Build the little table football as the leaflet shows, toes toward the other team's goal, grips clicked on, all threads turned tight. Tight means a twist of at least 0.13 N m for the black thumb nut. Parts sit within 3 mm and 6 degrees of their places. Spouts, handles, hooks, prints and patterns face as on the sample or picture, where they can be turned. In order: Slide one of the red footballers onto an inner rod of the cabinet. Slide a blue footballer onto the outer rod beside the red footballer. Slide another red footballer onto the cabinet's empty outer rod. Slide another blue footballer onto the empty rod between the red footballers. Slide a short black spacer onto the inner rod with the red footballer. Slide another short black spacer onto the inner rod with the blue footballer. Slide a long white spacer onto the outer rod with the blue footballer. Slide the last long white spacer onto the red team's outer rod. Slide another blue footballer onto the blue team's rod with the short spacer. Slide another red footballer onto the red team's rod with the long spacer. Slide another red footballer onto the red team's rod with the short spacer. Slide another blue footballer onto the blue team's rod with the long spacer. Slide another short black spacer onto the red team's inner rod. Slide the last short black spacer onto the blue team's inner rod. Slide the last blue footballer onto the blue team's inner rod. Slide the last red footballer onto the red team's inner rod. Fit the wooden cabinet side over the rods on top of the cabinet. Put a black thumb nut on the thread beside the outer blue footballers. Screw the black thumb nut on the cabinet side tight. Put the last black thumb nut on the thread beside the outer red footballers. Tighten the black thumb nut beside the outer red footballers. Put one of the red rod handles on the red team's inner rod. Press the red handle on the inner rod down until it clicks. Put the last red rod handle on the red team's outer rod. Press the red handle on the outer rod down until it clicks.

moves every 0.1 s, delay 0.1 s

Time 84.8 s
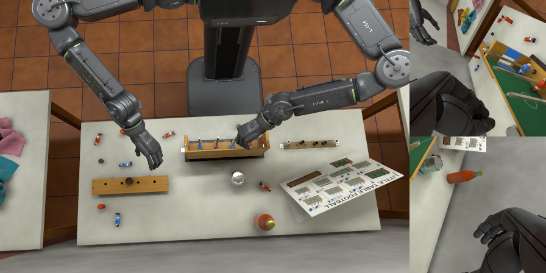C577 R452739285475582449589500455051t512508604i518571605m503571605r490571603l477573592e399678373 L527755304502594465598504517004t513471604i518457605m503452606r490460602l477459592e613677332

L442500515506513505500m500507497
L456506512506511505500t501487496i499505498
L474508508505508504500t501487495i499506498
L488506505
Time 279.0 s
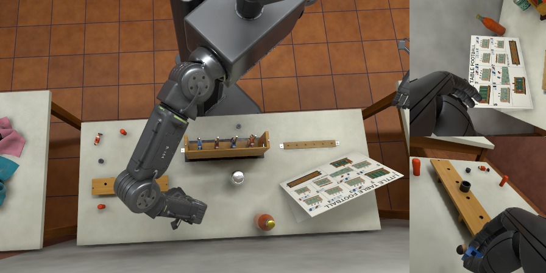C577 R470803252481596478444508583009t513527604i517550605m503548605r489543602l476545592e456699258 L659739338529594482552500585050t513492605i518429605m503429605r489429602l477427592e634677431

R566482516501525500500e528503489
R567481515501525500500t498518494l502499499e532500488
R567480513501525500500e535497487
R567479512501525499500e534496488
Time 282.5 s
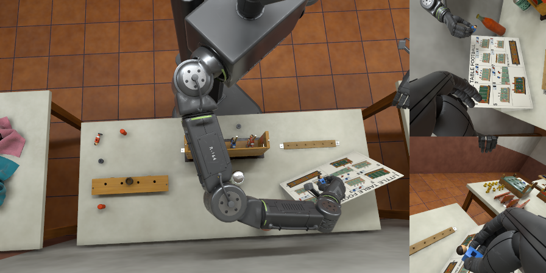C577 R596755269491596528588495546009t512527604i517549605m503548605r490544603l476545591e509696253 L659739338529594482552500585050t513492605i518429605m503429605r489429602l477427592e634677431

hold
B497500498
B489502492
B477504484
B464506475
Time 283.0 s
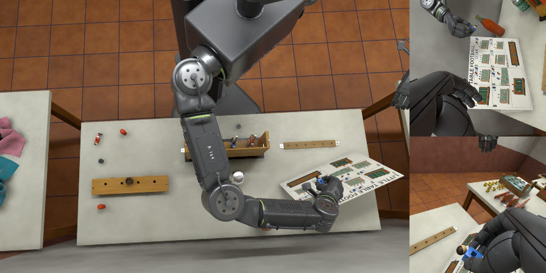C577 R592756270491596528589495544009t512527604i517549605m503548605r490544603l476545591e504696256 L656739337528594482554500584050t513492605i518429605m503429605r489429602l477427592e632677432

B453508468
B445511461
B439512457
B435513454
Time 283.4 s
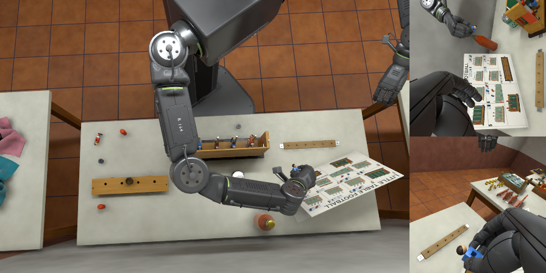C577 R568755282495596529594495535009t512527604i517549605m503548605r490544603l476545591e480696277 L639738343526594478563500578050t513492605i518429605m503429605r489429602l477427592e626677438

B433513453
B434513453
B438512456
B445511461
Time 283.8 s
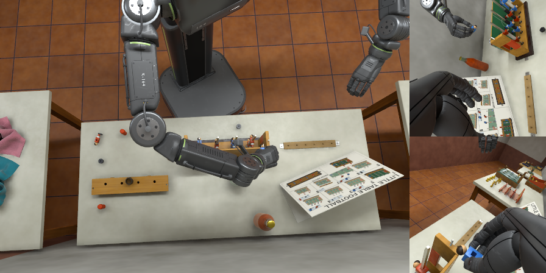C577 R544755297498596529597495523009t512527604i517549605m503548605r490544603l476545591e459696299 L622739349524594476571500570050t513492605i518429605m503429605r489429602l477427592e621677444

B453509467
B463506474
B475504482
B488502491
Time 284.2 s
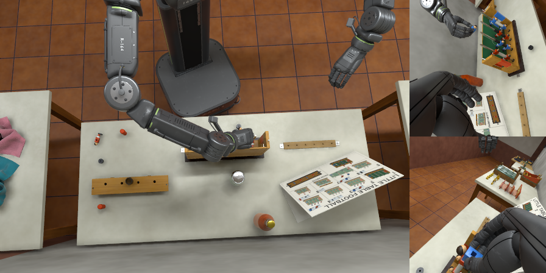C577 R526755312501596529599495514009t512527604i517549605m503548605r490544603l476545591e440696325 L609739356521594473578500563050t513492605i518429605m503429605r489429602l477427592e616677451

hold
hold
hold
hold
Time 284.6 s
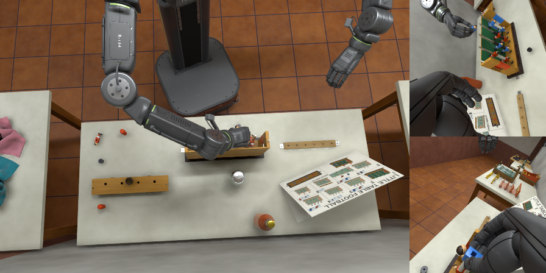C577 R526756311501596529599495514009t512527604i517549605m503548605r490544603l476545591e439696326 L609739355521594474578500563050t513492605i518429605m503429605r489429602l477427592e616677451

hold
Rt499518493i501489496m501496498r500497498
hold
hold
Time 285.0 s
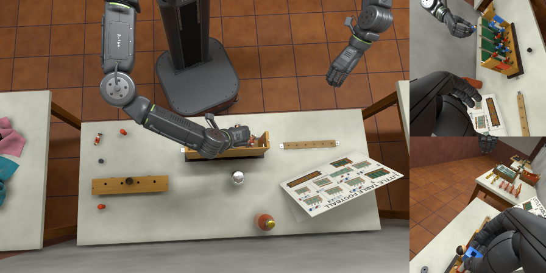C577 R525755312501596529599495514009t512527604i518549605m503548605r489544603l476545591e438696326 L608739356521594473578500563050t513492605i518429605m503429605r489429602l477427592e616677451

R502510495500497501500i499490497r500496498
R504518492500494501500
R504517493
L499499501
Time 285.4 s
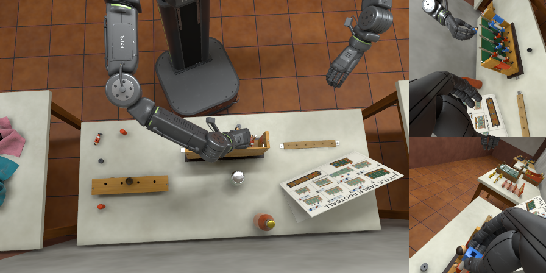C577 R527759310499596529598496518009t512527604i518549606m504548605r489544602l476545591e444699327 L608739355521594473578500563050t513492605i518429605m503429605r489429602l477427592e616677451

R500503499500499500500
hold
hold
Rt500519493r501497499
